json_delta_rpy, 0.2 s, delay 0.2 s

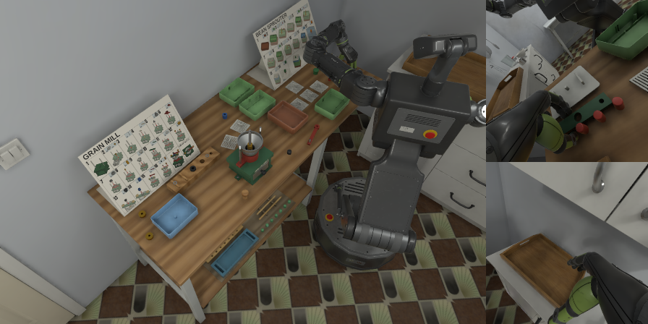R 435 -312 316, 4 25 -97, 98 -18 0, 96, tips 15 -12 123, 21 106 124, 4 106 125, -13 107 122, -28 104 102. L 477 295 16, 1 0 -100, 46 89 0, 34, tips 15 -22 124, 23 -72 125, 6 -70 125, -10 -40 66, -21 -39 60. Base. Camera -1117 360 1287, 56 18 -81, 29 -96 -1

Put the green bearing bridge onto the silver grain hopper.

{"left": {"grip": 0.25, "thumb": {"thumb_x": 0.1, "thumb_y": -2.5, "thumb_z": 0.0}, "index": {"index_x": 0.1, "index_y": -0.5, "index_z": -0.3}}}
